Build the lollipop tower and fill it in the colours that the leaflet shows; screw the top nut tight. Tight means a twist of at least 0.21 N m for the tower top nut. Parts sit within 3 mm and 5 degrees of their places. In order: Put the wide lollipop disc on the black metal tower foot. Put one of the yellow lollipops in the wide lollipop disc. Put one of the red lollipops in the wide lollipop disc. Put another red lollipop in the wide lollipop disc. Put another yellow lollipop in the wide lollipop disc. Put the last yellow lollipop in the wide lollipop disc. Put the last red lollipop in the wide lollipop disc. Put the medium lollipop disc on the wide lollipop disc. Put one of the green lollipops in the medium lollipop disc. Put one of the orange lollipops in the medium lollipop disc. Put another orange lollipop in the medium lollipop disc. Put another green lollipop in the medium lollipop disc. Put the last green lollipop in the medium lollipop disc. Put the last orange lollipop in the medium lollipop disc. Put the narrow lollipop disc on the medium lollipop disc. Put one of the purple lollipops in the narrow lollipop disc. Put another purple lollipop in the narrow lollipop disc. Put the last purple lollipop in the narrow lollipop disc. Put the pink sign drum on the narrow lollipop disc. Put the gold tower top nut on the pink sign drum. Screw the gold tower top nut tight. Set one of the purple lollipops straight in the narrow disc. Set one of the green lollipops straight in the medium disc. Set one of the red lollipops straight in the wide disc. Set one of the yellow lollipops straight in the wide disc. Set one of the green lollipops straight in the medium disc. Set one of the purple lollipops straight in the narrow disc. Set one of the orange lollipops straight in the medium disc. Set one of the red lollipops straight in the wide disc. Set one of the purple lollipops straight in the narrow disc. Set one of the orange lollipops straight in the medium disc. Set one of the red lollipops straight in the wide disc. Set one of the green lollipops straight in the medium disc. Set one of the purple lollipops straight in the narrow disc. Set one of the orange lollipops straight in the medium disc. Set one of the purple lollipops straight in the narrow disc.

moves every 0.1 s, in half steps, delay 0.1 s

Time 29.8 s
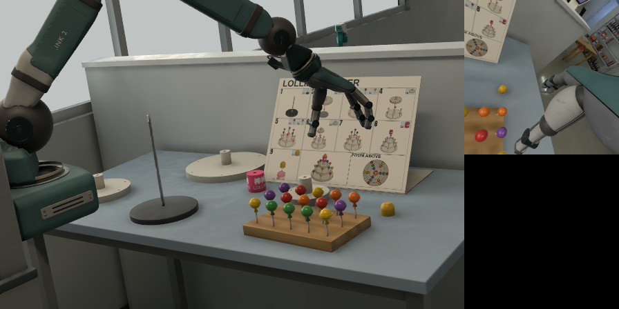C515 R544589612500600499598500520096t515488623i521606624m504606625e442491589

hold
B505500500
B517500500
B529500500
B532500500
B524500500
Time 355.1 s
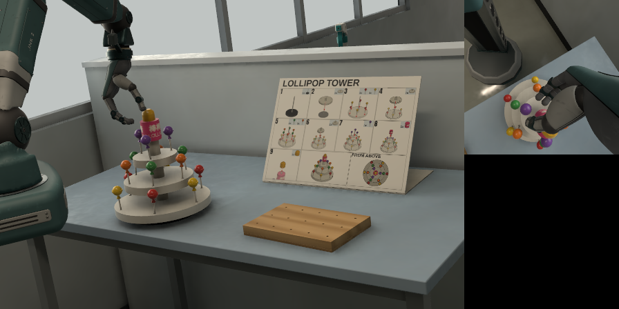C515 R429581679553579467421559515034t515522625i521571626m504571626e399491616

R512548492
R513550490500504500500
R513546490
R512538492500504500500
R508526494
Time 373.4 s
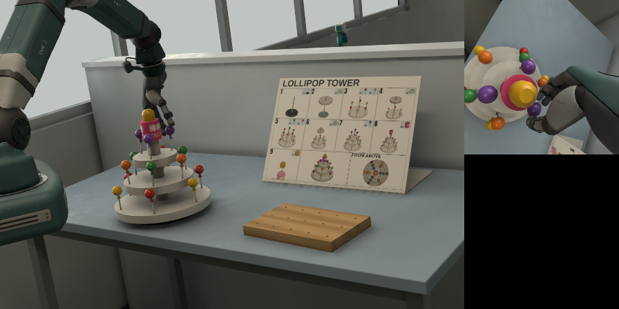C515 R446595695539583460456555571033t515523624i521571626m504571625e408499623

hold
Rt500504500i500494500m500496500
hold
Ri500494500m500496501
Rt500503500m500496500
Rt501501500i500498499m500499500
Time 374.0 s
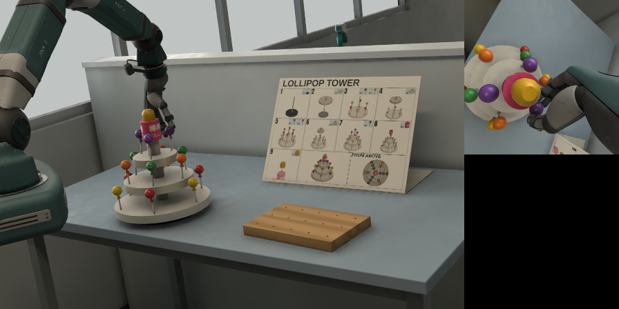C515 R446595695539583460457555571025t515527624i521566626m504567625e408499623

Rt500502500i500498499
Ri500497500
R500498497
R498498493m500499500
R497498492t501502500
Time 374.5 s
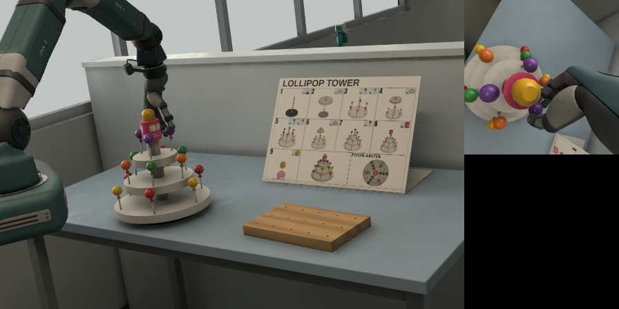C515 R446595694539583460457555571022t515528624i521563626m504566625e408499623

R497498492t501503500i500497499m500498500
R498500493
hold
R500502497
Rt500502500i499498500
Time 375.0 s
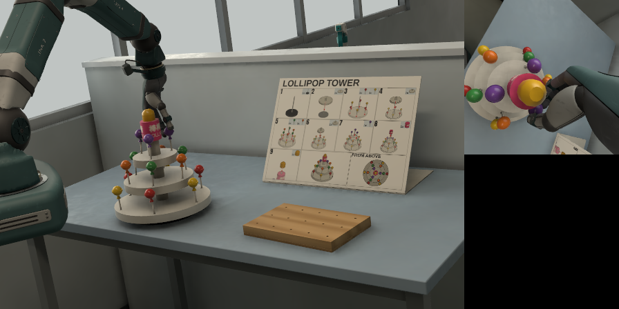C515 R445595693539583460457555571021t515528625i522563626m504564625e408498622

R500502500
R500502500
Rt500502499
Ri500499499
hold
R499500502
R497498503t501502500
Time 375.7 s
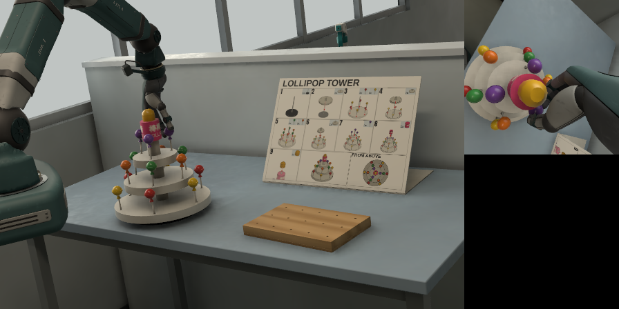C515 R445595693539583460457555571021t515527624i521563625m504564625e408498622

R496498505500498500500t501504500
R496500507t501504499i500498500
hold
R499502502t500502499
hold
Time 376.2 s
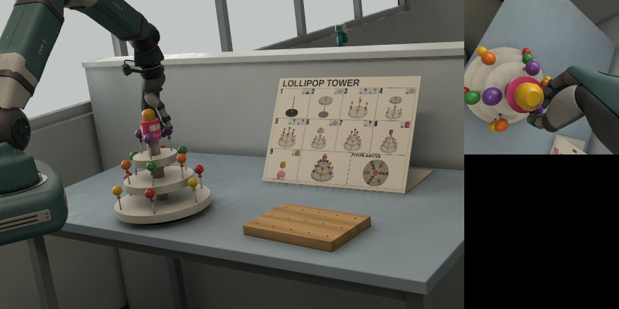C515 R445595694539583460456555571020t515528624i521563626m504564625e407498623

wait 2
Rt500501500i500499500
Rt500501500i500501500
Rt500498500i500502500m500502500
Rt500496500i500505500m500505500
Rt500494500i500509500m500507500
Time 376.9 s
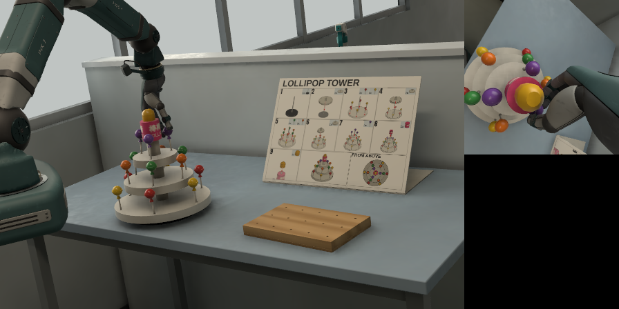C515 R444595694539583460456555571022t515527624i521563626m504564625e407498623

Rt500497500i500507500
hold
Rt501500500
R497492503500498500500
R491480508500496500500
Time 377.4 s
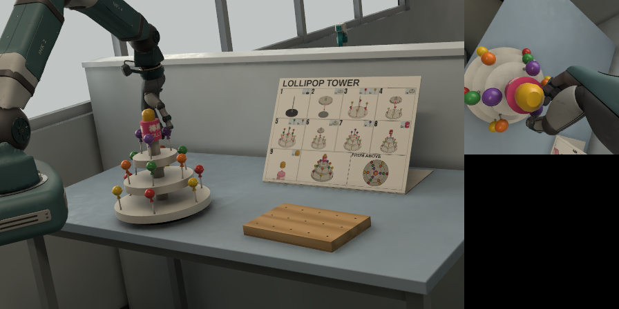C515 R444595694539583460456555571034t515522624i521571626m504571625e407498623

R483466514
R477452520503498500500
R483452514506506500500
R494466500511520499500
R509478487516534500500
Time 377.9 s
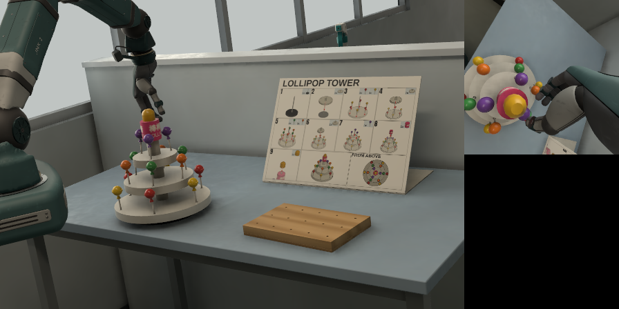C515 R440585698539584462457553573034t515522624i521571626m504571625e404496621

R519488474520544501500
R522494469523550501500
R523494467524550502500
R523494467526550504500
R524494466527550505500
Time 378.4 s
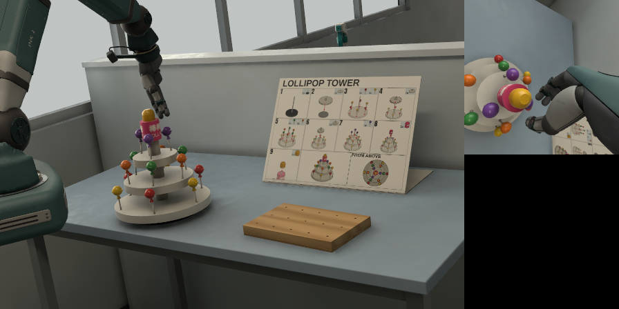C515 R445583691523592467494536593034t515522624i521571626m504571625e403488611

R524496466527550505500
R526496464527548505500
R524496463529548506500
R524496463530548508500
R522504466528542508500
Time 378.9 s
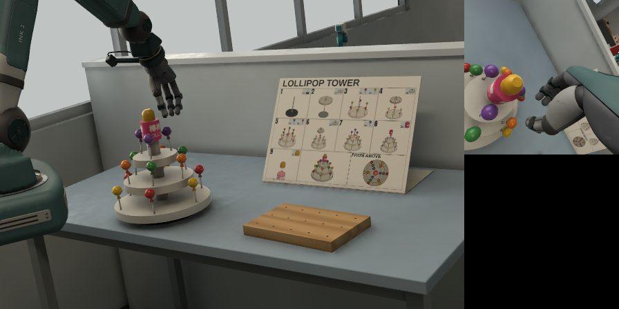C515 R450582682506599486537511592034t515522624i521571626m504571625e401481598

R518522473522532505500
R514546480515522505500
R508570491
R504578495503504500500
R501570498
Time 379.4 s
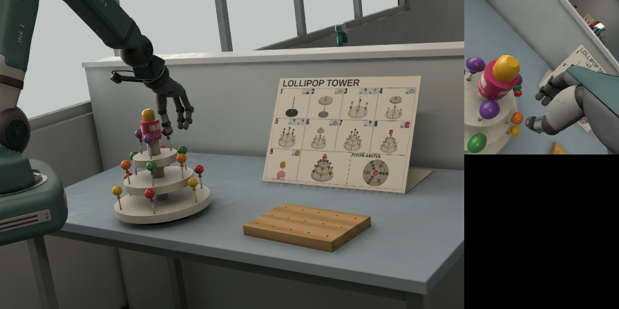C515 R453593678500600500556500583034t515522624i521571626m504571625e402481596

R501558498500500500500
R501550498
R500544500
R500538500
R500526500
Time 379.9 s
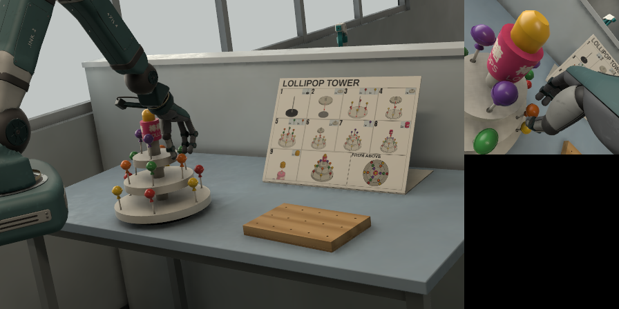C515 R453608678500600500556500583034t515522624i521571626m504571625e408486605

R500512500
hold
hold
Rt500505500i500494500m500495500
hold
Ri500494500m500495500
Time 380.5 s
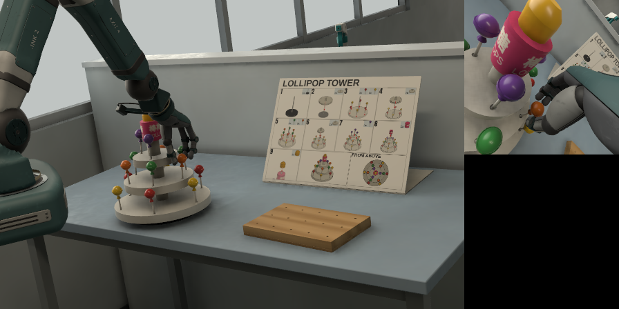C515 R453610678500600500556500583033t515523624i521571626m504570625e410488607

Rt500504500m500497500
Rt500502500i500497500m500499500
Rt500502500i500499500m500499500
Ri500497499
Ri500497499m500499500
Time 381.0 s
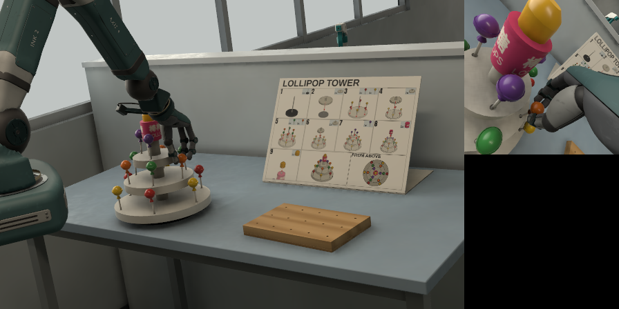C515 R453610678500600500556500583022t515528624i521564626m504565625e410488607

Rt500502499
R498498499t500503499m500499500
R494496498
R491496498500498500500
R491500498
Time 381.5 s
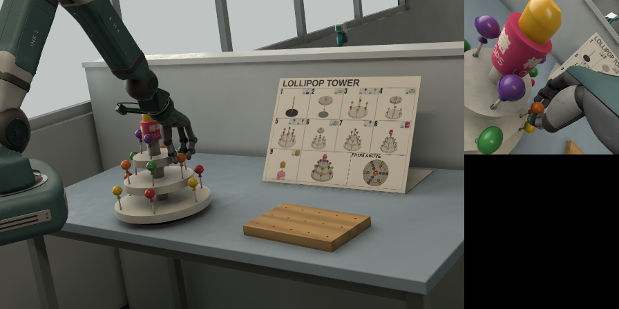C515 R452610677500600500556500583020t515528624i521563625m504564625e409488607

R493502499
R496502499
R497502497
R498502499
hold
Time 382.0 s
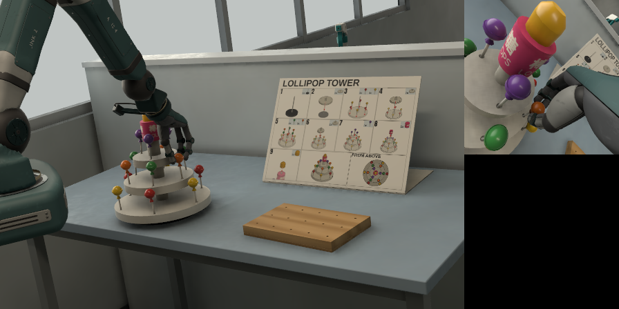C515 R451610677500600500556500583020t515529624i521563625m504564625e409487607

hold
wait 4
R500502500
hold
R500502500
hold
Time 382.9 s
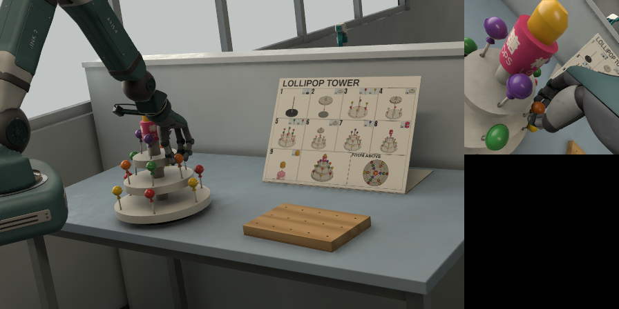C515 R451611677500600500556500583020t515529624i521563625m504564625e409488607

hold
Rt501501500
Rt500501500i500499500
Rt500499500i500501500m500501500
Rt500497500i500504500m500504500
Rt500494500i500506500m500506500
Ri500507500m500506500
Rt500497500
